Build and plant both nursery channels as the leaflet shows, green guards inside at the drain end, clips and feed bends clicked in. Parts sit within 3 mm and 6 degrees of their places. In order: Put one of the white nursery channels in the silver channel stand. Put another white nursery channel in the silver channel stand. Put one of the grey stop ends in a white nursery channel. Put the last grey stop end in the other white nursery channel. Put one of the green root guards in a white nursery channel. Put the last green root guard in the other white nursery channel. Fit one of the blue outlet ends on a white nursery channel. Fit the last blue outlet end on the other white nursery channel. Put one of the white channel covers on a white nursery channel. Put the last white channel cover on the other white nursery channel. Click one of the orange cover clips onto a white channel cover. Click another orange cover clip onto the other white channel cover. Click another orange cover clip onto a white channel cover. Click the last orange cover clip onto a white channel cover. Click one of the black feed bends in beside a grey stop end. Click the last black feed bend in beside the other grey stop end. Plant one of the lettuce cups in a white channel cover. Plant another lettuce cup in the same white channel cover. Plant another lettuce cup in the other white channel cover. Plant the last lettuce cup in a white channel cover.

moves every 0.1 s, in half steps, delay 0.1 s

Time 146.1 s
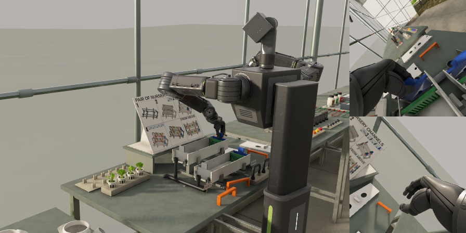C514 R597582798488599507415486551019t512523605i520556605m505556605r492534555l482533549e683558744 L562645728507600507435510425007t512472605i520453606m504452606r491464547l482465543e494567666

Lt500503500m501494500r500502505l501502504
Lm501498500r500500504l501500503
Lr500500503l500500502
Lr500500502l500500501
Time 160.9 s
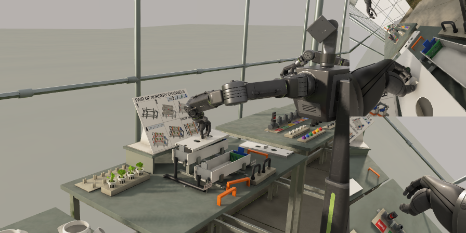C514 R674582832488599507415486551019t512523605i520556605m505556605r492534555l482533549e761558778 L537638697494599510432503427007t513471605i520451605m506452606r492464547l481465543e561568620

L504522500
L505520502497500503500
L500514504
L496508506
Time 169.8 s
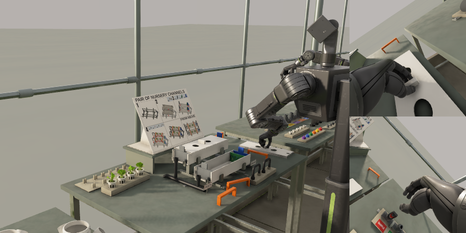C514 R675582832488599507415486551019t512523605i520556605m505556605r492534555l482533549e761558778 L638677782513598516579500439009t513473604i520452605m505451604r492466555l482467550e604613704

Lm500506498l501500498
Lt501486495i498507497r500500498l501500498
Lr500500498l500500498
Lt501486495r500500498l500500498
hold
Li499507498r500500498l500499498
hold
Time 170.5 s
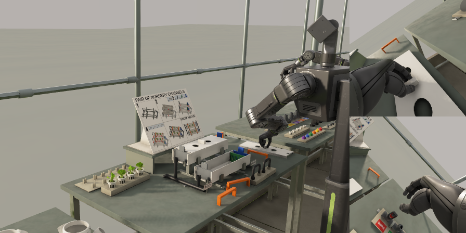C514 R675582832488599507415486551019t512523605i520556605m505556605r492534555l482533549e761558778 L638677782513598516579500439007t513471604i519451605m506452605r492466550l483467545e604613704

L500484496
L498458494r499499498l500499499
L491424484500504500500
L478396468501512502500e419426509
L460386443501522502500e386386505
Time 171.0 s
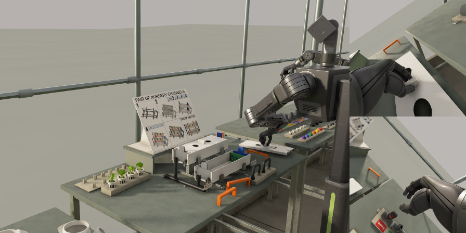C514 R675583832488599507415486551019t512523605i520556605m505556605r492534555l482533549e761558778 L638671781513598516579500438007t513471604i519451605m506451605r492465548l482466543e601612703

L441394418499534503500e367372480
L429414399496544501500e365374449
L422430387496552501500e374390417
L420446381497556503500e382404390
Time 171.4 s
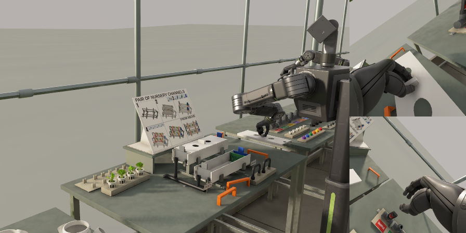C514 R674583832488599507415486551019t512523605i520556605m505556605r492534555l482533549e761558778 L630654770514598515567501426007t513471604i519451605m506451605r491465548l482466543e580593701

L418456378497558503500e397428361
L418464376497560503500e411432342
L416468376499560503500e430434330
L416470376499560503500e448424329
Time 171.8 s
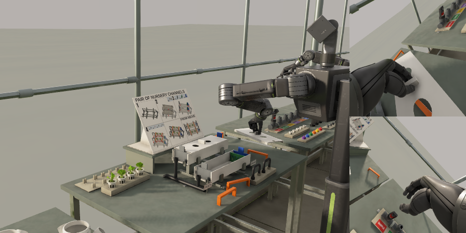C514 R674582832488599507415486551019t512523605i520556605m505556605r492534555l482533549e761558778 L616646750516598508540501408007t513471604i519451605m506451605r491465548l482466543e562579680

L416472376499560503500e469418331
L417472374498560501500e487424328
Re496494501 L418472376498560501500e509440328
Re496496501 L420472381500558500500e522452345
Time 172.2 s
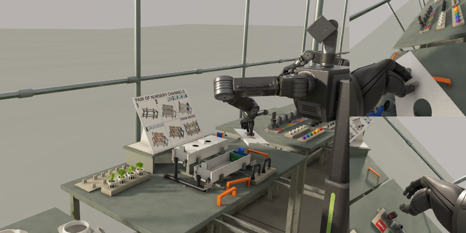C514 R674582832488599507415486551019t512523605i520556605m505556605r492534555l482533549e761558778 L602642729515599502506501400007t513471604i519451605m506451605r491465548l482466543e555567651

L424472392503552501500e534476359
L428474402504550500500m499507496r500499499l500499499e541506371
L429476397504552500500e550530378
L425476388504556500500
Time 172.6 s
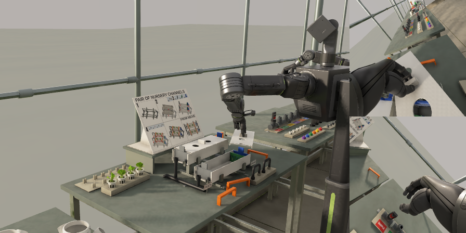C514 R674582832488599507415486551019t512523605i520556605m505556605r492534555l482533549e761558778 L588638710514599497475501403007t513471604i519451605m505451605r491465547l482465543e559562625

L420478381504554500500
L418484378502550499500
L421498383502540499500
L429514393500530500500
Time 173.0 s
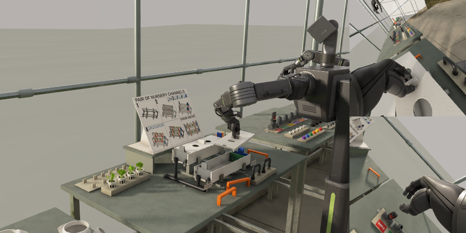C514 R674582832488599507415486551019t512523605i520556605m505556605r492534555l482533549e761558778 L575635691512599495447503416007t513471604i519451605m505452604r491464547l482465542e569567607

L443532417500520500500
L462544442
L478544468
L491534484
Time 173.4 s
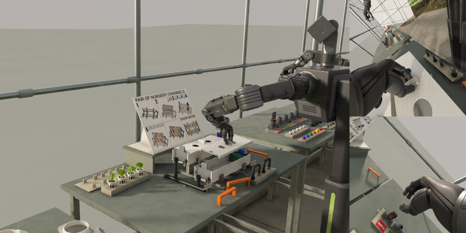C514 R674582832488599507415486551019t512523605i520556605m505556605r492534555l482533549e761558778 L565639677512599494435504424007t513471604i519451605m505452604r491464547l482465542e572569602

L498520494
hold
hold
hold
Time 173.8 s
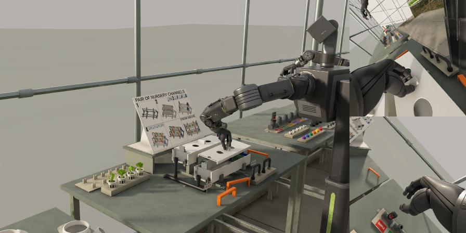C514 R674582832488599507415486551019t512523605i520556605m505556605r492534555l482533549e761558778 L563644675512599494435503424007t513471604i519451605m505452604r491464547l482465542e571569603

hold
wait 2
L503498501
hold
L504498500
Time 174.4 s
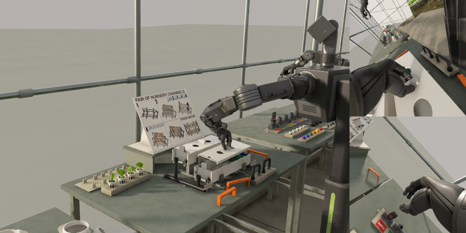C514 R674582832488599507415486551019t512523605i520556605m505556605r492534555l482533549e761558778 L563644675512599494435503424007t513471604i519451605m505452604r491464547l482465542e571569603

hold
hold
hold
L500504500501504497500
L497512499502506495500t500486495m500506497r500499500
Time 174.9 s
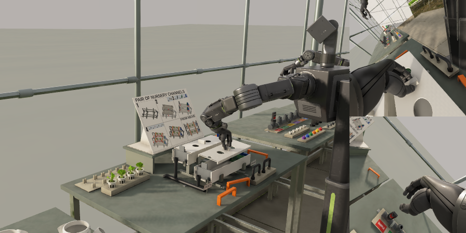C514 R674582832488599507415486551019t512523605i520556605m505556605r492534555l482533549e761558778 L564644675512599494435503424007t513471604i519451605m505452604r491464547l482465542e571569603

L497520499
L497522499
L502520499
L501518497
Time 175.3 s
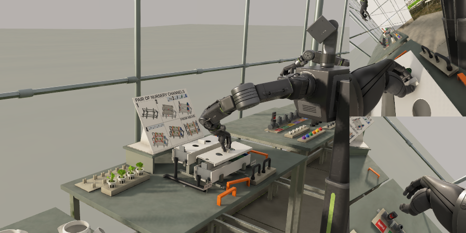C514 R674582832488599507415486551019t512523605i520556605m505556605r492534555l482533549e761558778 L563647675514599494433505426007t512471604i519452605m505451605r492464547l482465542e569568606

L500514496
L498510494
L499514496
L499518498499500503500
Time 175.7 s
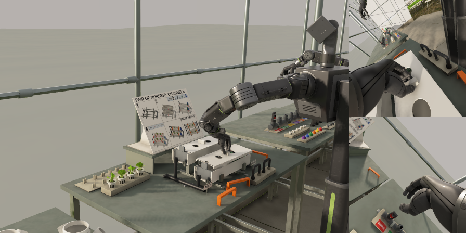C514 R674582832488599507415486551019t512523605i520556605m505556605r492534555l482533549e761558778 L563650675514599494433505426007t512471604i519452605m505451605r492464547l482465542e568568608

L502522499497500503500
L503522501
L501516504497500503500
L498508505t502487496
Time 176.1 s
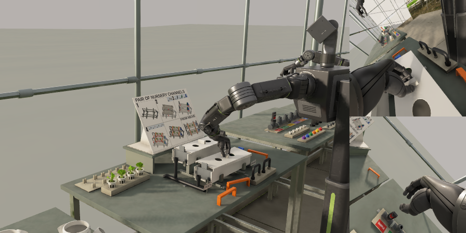C514 R674582832488599507415486551019t512523605i520556605m505556605r492534555l482533549e761558778 L563653675513599493433504426007t512471604i519452605m505451605r492464547l482465542e567568609

L494504507
L492504507499500498500
Re499500503 L492508507496500495500e489508520
L493510505493500492500
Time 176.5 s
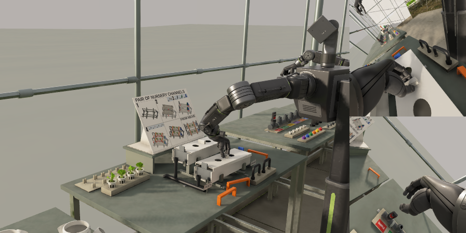C514 R675582832488599507415486551019t512523605i520556605m505556605r492534555l482533549e761558778 L562654676512599492433502426007t512472604i519452605m505451604r492464547l482465542e566568611

L496512501492500490500
L499514498494500491500
L499516498496500495500t501485495m499506498
hold
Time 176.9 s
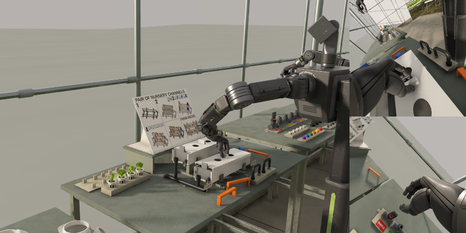C514 R675582832488599507415486551019t512523605i520556605m505556605r492534555l482533549e760558778 L562654677517598488433503426007t513472604i519452605m506452604r492464547l482465542e564569614

hold
hold
hold
L504498490506500504500
L510484483512500508500
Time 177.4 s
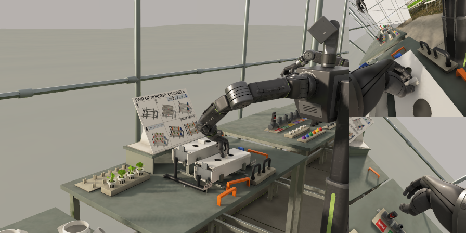C514 R675582832488599507415486551019t512523605i520556605m505556605r492534555l482533549e760558778 L562654677517598487433502426007t512472604i519452605m505452604r492464547l482465542e564569615

L511468485512500508500
L509458490510500504500
L507452495
L506454500
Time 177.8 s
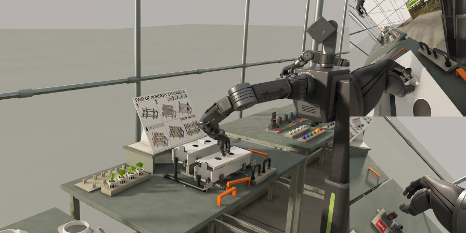C514 R674582832488599507415486551019t512523605i520556605m505556605r492534555l482533549e761558778 L562651675513599493433504426007t512471604i519452605m505451605r492464547l482465542e568569608

L503454503
L503458503501500497500e506492489
L503470501e504492494
hold
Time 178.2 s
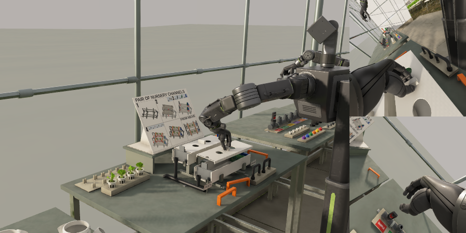C514 R674582832488599507415486551019t512523605i520556605m505556605r492534555l482533549e761558778 L563643675513599494433505426007t512471604i519452605m505451605r492464547l482465542e570568605

hold
L501498497
hold
hold
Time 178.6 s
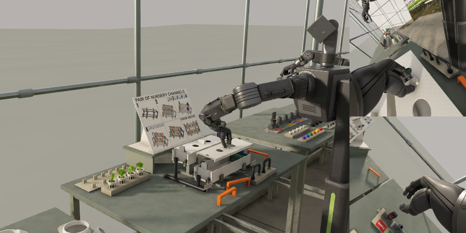C514 R674582832488599507415486551019t512523605i520556605m505556605r492534555l482533549e761558778 L563641675514599495433506426007t512471604i519452605m505451605r492464547l482465542e571568604

L500508496499494507500
L500514494496488512500
L500514494496488512500t502486495m500508496
hold
